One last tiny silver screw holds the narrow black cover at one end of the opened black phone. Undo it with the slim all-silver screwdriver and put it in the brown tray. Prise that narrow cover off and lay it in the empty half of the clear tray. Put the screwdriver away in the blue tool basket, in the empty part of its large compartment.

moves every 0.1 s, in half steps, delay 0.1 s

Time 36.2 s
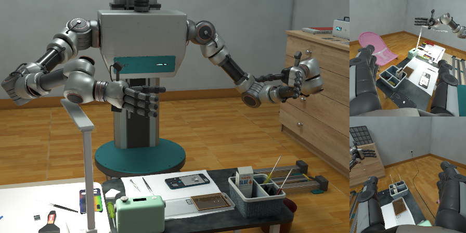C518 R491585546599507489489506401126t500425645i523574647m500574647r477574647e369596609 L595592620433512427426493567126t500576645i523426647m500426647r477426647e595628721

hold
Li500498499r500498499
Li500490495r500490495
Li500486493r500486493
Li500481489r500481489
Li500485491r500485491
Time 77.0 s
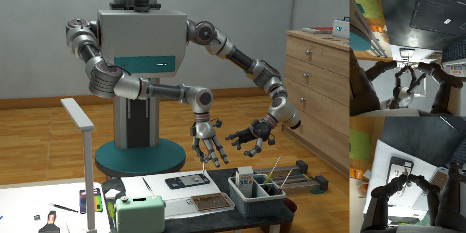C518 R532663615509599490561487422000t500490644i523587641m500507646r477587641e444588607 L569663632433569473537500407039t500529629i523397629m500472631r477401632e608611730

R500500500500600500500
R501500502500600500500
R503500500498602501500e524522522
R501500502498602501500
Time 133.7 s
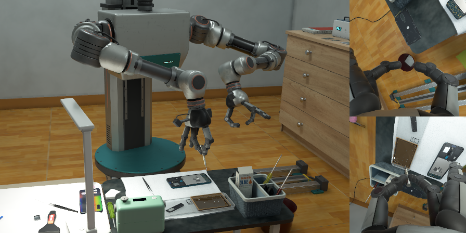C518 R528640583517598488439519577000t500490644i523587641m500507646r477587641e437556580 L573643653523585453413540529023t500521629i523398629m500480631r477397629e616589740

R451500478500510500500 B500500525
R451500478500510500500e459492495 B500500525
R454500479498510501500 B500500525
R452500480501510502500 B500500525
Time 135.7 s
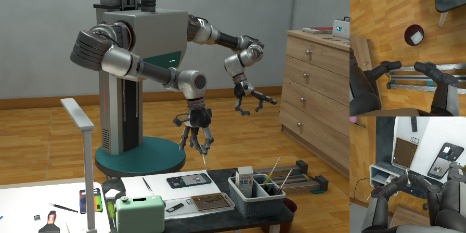C518 R528640583517598488439520577000t500490644i523587641m500507646r477587641e441555565 L590643696538585464408540497023t500521629i523398629m500480631r477397629e600589792

R469500484498506501500 B500500516
R470500486500506503500 B500500515
R471500487501506502500 B500500515
R473500489500506500500 B500500514
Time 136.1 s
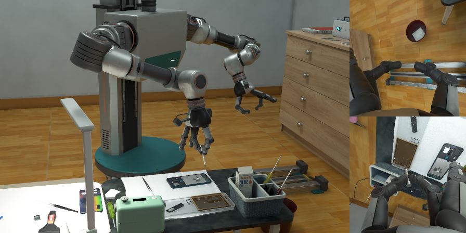C518 R528640583516598488439519577000t500490644i523587641m500507646r477587641e441556564 L591643702540585466409540493023t500521629i523398629m500480631r477397629e596589799

R475500489 B500500512
R478502489500504500500 B500500511
R481502493500504500500 B500500511
R481500493500504500500 B500500510
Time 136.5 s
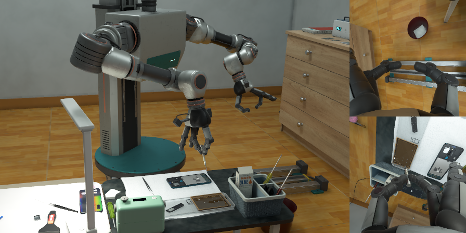C518 R528640583516598488439519576000t500490644i523587641m500507646r477587641e441557563 L592643707541585468409540489023t500521629i523398629m500480631r477397629e593589804

R484500493500504500500 B500500508
R486500493500504500500 B500500507
R491500495 B500500506
R492500496500502500500 B500500505
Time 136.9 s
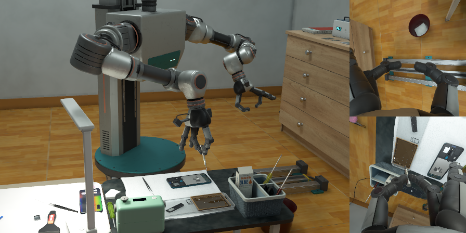C518 R528640583516598488439520577000t500490644i523587641m500507646r477587641e441557563 L592643710542585469409540487023t500521629i523398629m500480631r477397629e591589808

R493500498 B500500503
R496500498 B500500502
R496500498
hold
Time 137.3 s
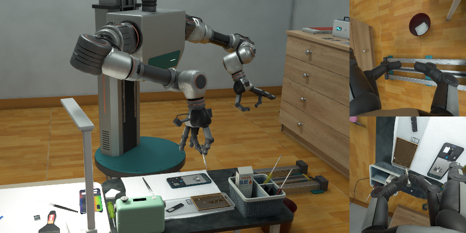C518 R528640583517598488439520576000t500490644i523587641m500507646r477587641e441558562 L592643711542585469409540486023t500521629i523398629m500480631r477397629e590589809

hold
hold
R517500489503494503500
R538500476504486507500
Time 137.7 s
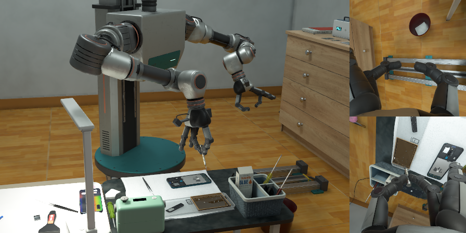C518 R528640582516598489438519576000t500490644i523587641m500507646r477587641e441558562 L592643711542585469409540486023t500521629i523398629m500480631r477397629e590590809

R559500464505476512500
R574498454506470513500
R581498448507470515500
R581498448506468516500e602484517
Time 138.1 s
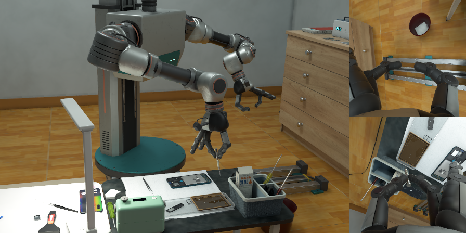C518 R542640574509600495424510564000t500490644i523587641m500507646r477587641e454555563 L592643711542585469409540486023t500521629i523398629m500480631r477397629e590590809

R580500449506468516500
R580502452504468515500
R577518464506470513500
R570536475506472513500
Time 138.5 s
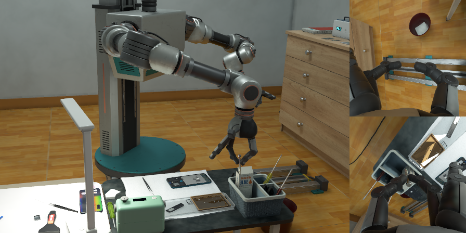C518 R559641563497600502410497544000t500490644i523587641m500507646r477587641e477554568 L592643711542585469409540486023t500521629i523398629m500480631r477397629e590590809

R548552489502482509500
R523560496e543532524
R507552496
R502536499
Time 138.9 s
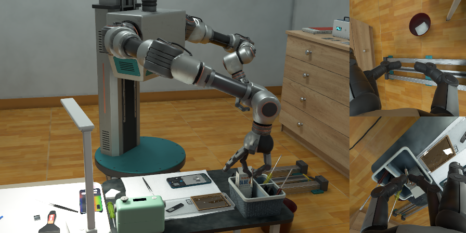C518 R568652561491600504406490534000t500490644i523587641m500507646r477587641e494563576 L592643711542585469409540486023t500521629i523398629m500480631r477397629e590589809

R500520500
hold
Rt500523488m500460469
R499500498
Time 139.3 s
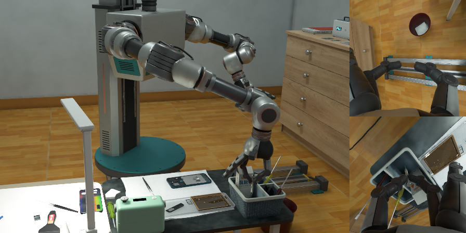C518 R568656561491600503406491534000t500490644i523587641m500507646r477587641e495565576 L592643711542585469409540486023t500521629i523398629m500480631r477397629e590589809

hold
hold
R500514500
R501528502
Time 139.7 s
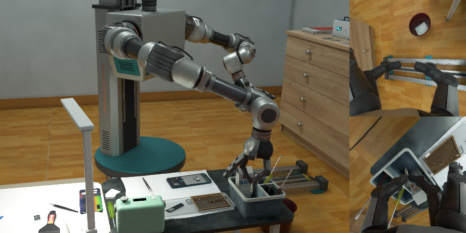C518 R568656561492600503406491534000t500490644i523587641m500507646r477587641e495565576 L592643711542585469409540486023t500521629i523398629m500480631r477397629e590589809

R501534502
R500530500
R500526500
R500518500
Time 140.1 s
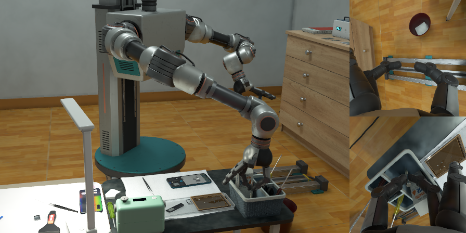C518 R568663561491600503406491534000t500490644i523587641m500507646r477587641e497570578 L592643711542585469409540486023t500521629i523398629m500480631r477397629e590589809

R500512500
R500508500
hold
hold
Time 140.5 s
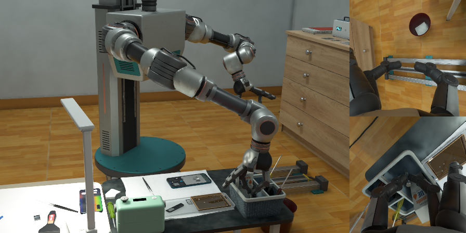C518 R568666561491600503406491534000t500490644i523587641m500507646r477587641e497572578 L592643711542585469409540486023t500521629i523398629m500480631r477397629e590589809

hold
Rt500513494m500477487
Rt500499500m500499500
Rm500501500
Rt500499500m500501500
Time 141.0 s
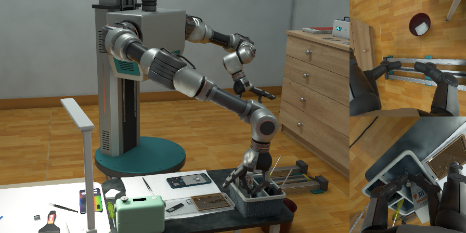C518 R568666561491600503406491534002t500489645i523587641m500509647r477587641e497572578 L592643711542585469409540486023t500521629i523398629m500480631r477397629e590589809

Rt500498499m500501499
Rt500498500m500501499
Rt500491500i500506496m500509499r500506496
Rt500490500i500508494m500510500r500508494
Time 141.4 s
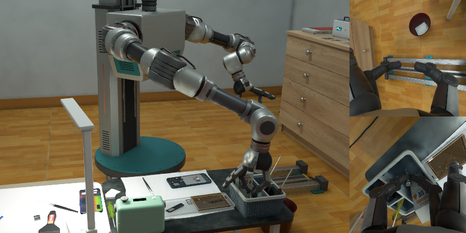C518 R568666561491600503406491534006t500486645i523587641m500511646r477587641e497572578 L592643711542585469409540486023t500521629i523398629m500480631r477397629e590589809

Rt500493500
Rt500497500i500504497r500504497
Ri500512490r500512490
Ri500511491r500511491
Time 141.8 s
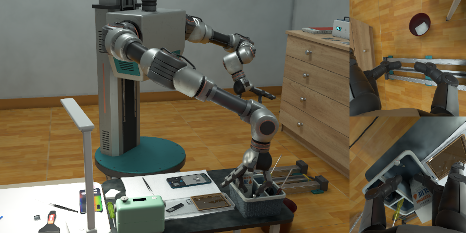C518 R568666561491600503406491534023t500479645i523593637m500520646r477593637e497572578 L592643711542585469409540486023t500521629i523398629m500480631r477397629e590589809

R500498500i500507494r500507494
R500492500i500504497r500504497
R500484500
R500476500
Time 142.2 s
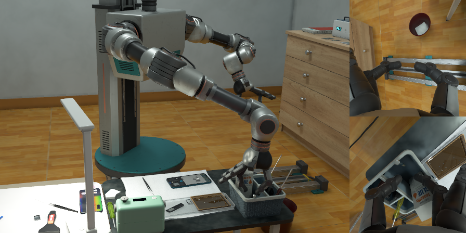C518 R568664561491600503406491534024t500479645i523602630m500520647r477602630e497571578 L592643711542585469409540486023t500521629i523398629m500480631r477397629e590589809

R500470500e496474495
R500462500
R500452500
R500444500
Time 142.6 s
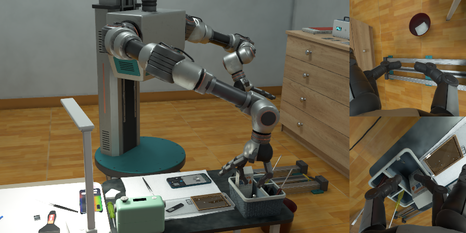C518 R568657561492600503406491534024t500479645i523603629m500520647r477603629e496566577 L592643711542585469409540486023t500521629i523398629m500480631r477397629e590589809

R500454500
R500478500
hold
hold
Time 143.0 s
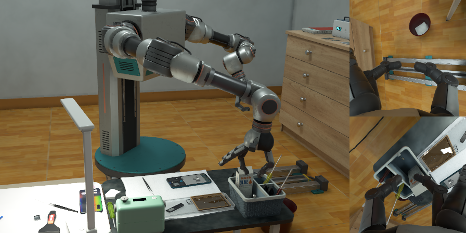C518 R568649561492600503406491534024t500479645i523603629m500520647r477603629e494562575 L592643711542585469409540486023t500521629i523398629m500480631r477397629e590589809

hold
R498480504
R498458510
R497436518e484458493
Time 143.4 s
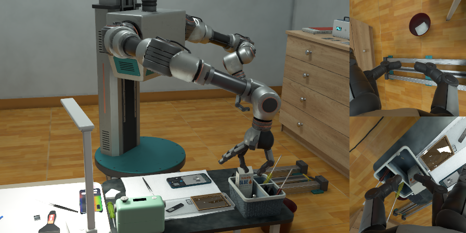C518 R568647562491600503406491534024t500479645i523603629m500520647r477603629e493561575 L592643711542585469409540486023t500521629i523398629m500480631r477397629e590589809

R495426528499500498500
R493434548495504491500
R492452566490508482500
R494466580488510476500
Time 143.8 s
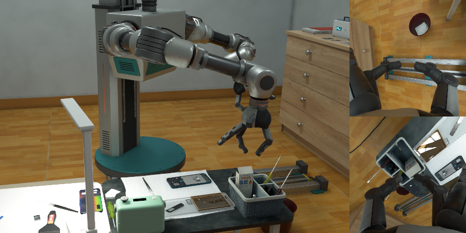C518 R567632570497600499407497536024t500479645i523603629m500520647r477603629e487552572 L592643711542585469409540486023t500521629i523398629m500480631r477397629e590589809

R493472589485510473500e457474486
R492474590487510472500e470478492
R494476586488512473500
R494482570491510479500
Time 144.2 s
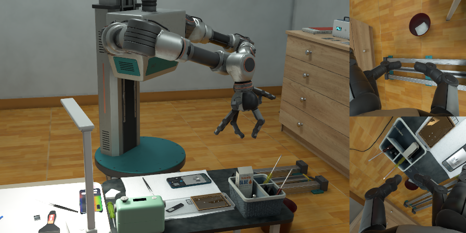C518 R566626589517598488412521542024t500479645i523603629m500520647r477603629e478546569 L592643711542585469409540486023t500521629i523398629m500480631r477397629e590589809

R495488551493506485500
R498494525
R501498507
hold
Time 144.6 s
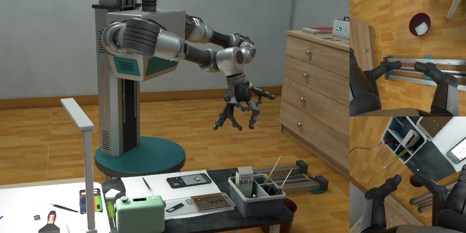C518 R565623598525595482416531545024t500479645i523603629m500520647r477603629e477545569 L592643711542585469409540486023t500521629i523398629m500480631r477397629e590589809

hold
hold
hold
hold
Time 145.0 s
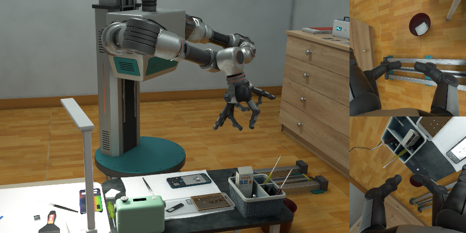C518 R565623598525595482416530545024t500479645i523603629m500520647r477603629e478545569 L592643711542585469409540486023t500521629i523398629m500480631r477397629e590589809

hold
hold
hold
hold
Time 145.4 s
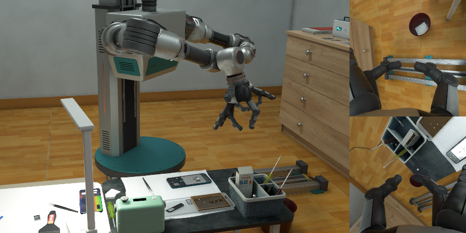C518 R565623598525595483416530545024t500479645i523603629m500520647r477603629e478545569 L592643711542585469409540486023t500521629i523398629m500480631r477397629e590589809

done
